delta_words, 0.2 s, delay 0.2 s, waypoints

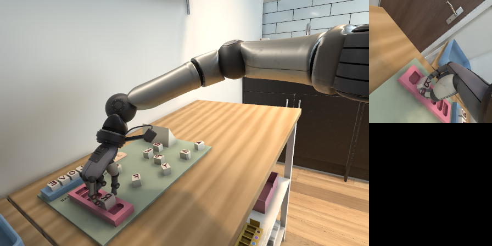R -205 306 381, 0 100 0, -57 0 -82, 14, tips 13 21 104, 13 59 105, 5 37 53, -8 36 48. Base. Camera 354, -3 36 93, 100 10 0

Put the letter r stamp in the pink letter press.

R right 1 down 8 tipaway 0 close 13t501513497i502487497m500500500r500499501 B500500500
